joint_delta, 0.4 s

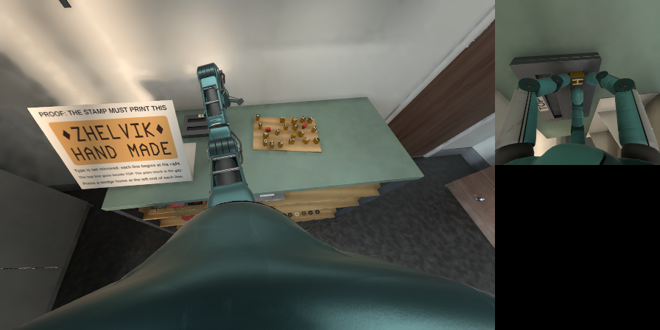R joints -6 56 61 -12 -92 -144, 656 72 43, -13 20 -97, -84 49 22, 21, tips 0 -22 151, 20 12 152, -10 6 147. Torso joints 501. Base. Camera 96 -7 599, 50 -5 -86, -11 -99 0

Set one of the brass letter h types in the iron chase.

R506512521503469488504t500494502i499500500m500500500 B500500500
